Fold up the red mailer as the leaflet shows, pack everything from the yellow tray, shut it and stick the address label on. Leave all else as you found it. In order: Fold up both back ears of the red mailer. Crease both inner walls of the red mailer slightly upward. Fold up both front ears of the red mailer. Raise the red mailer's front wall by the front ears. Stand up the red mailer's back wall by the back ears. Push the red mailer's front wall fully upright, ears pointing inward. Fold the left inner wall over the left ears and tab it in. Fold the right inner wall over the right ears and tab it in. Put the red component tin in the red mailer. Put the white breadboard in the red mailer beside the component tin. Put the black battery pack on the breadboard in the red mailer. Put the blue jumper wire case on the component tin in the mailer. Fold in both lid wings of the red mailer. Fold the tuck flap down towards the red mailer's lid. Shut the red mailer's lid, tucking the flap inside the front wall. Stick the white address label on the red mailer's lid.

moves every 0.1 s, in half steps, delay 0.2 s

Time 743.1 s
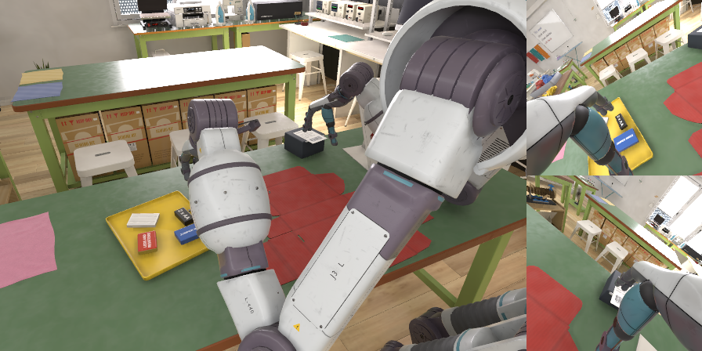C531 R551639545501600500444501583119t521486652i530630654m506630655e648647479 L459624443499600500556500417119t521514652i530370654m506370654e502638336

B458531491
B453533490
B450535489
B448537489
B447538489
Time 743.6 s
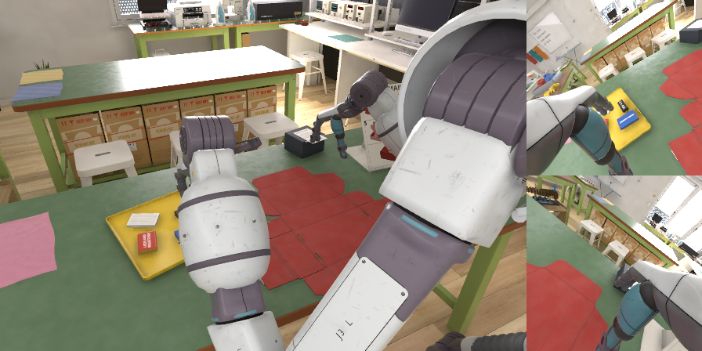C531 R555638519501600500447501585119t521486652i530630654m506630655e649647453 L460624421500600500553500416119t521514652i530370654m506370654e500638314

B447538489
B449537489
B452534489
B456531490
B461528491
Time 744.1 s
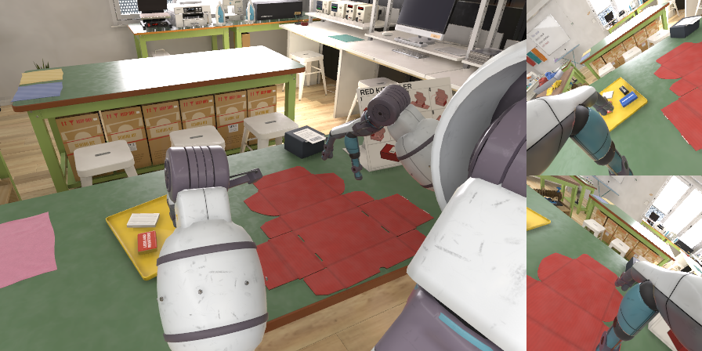C531 R559638487501600500451500587119t521486652i530630654m506630655e651647417 L460624393499600500550500413119t521514652i530370654m506370654e496638285

B467524493
B473519495
B480514496
B488508497
hold
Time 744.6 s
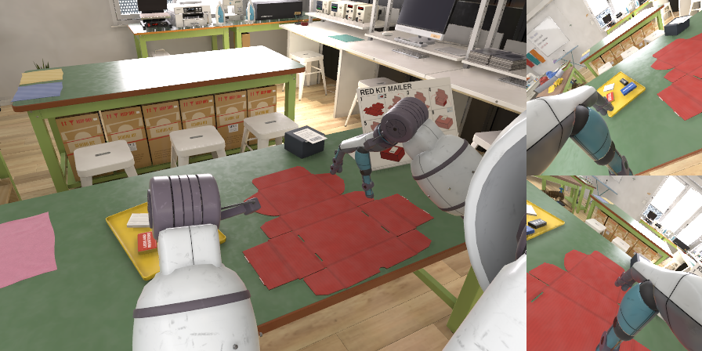C531 R561638466501600500453500588119t521486652i530630654m506630655e651647392 L460624374500600500548501412119t521514652i530370654m506370654e492638264

hold
hold
hold
hold
hold
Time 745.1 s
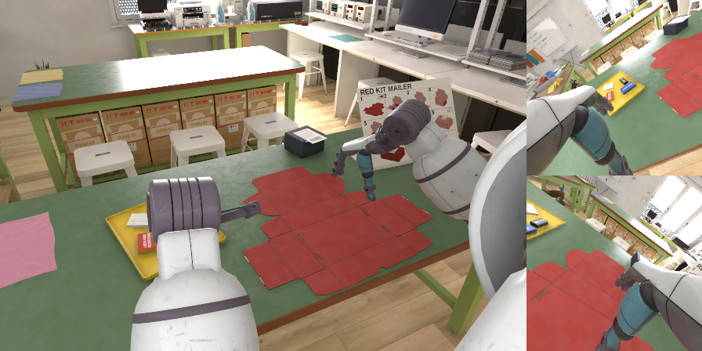C531 R562638465501600500453500588119t521486652i530630654m506630655e651647388 L460624374499600500547500412119t521514652i530370654m506370654e492638261

hold
hold
Le494494493
Le475478477
Le460460461
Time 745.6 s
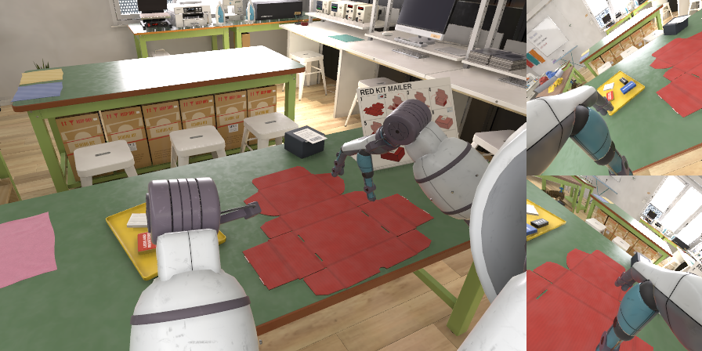C531 R562638465501600500453500588119t521486652i530630654m506630655e651647388 L460624373500600500547500412119t521514652i530370654m506370654e492638261

Le453452456
Le453448456
L501502498e452446458
Le453442460
Le454440463
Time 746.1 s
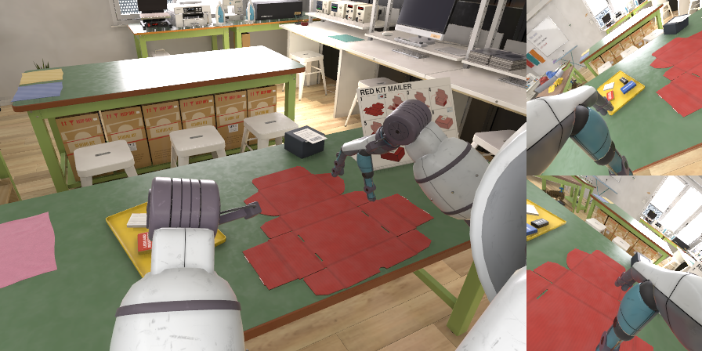C531 R562638464501600500453500588119t521486652i530630654m506630655e651647388 L460624373499600500547500412119t521514652i530370654m506370654e482628253

Le457438466
Le459436469
L498502499e458434471
Le458432475
Le461430478
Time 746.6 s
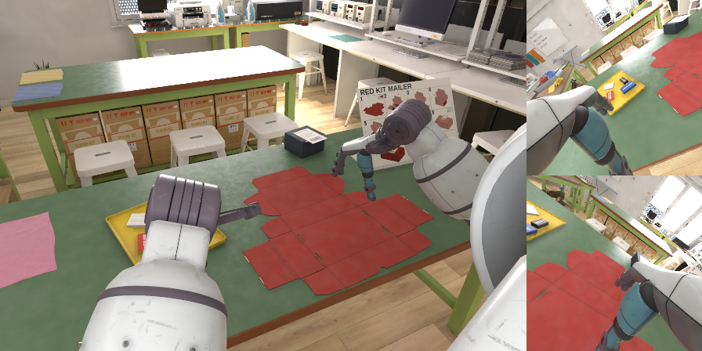C531 R562638465501600500453500588119t521486652i530630654m506630655e651647388 L460624373499600500547500412119t521514652i530370654m506370654e470612243

Le462428481
L501500498e465426484
Le470434488
hold
hold
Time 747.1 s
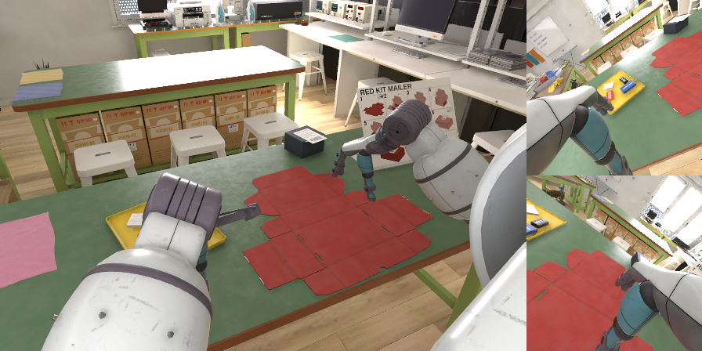C531 R562638465501600500453500588119t521486652i530630654m506630655e651647388 L460624373499600500547501412119t521514652i530370654m506370654e459593238

hold
hold
Li499500500m500503500
Li497500500m500524497
Li494500500m501558479
Li493500499m502567450
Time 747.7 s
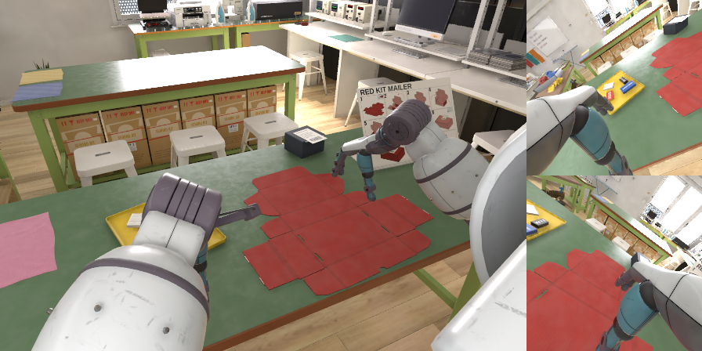C531 R562638465501600500453500588119t521486652i530630654m506630655e651647388 L460624373499600500547501412119t521514652i530370654m506370654e457588237

Lm502545446
Lm502516463
Lm501503486
Lm500501495
hold
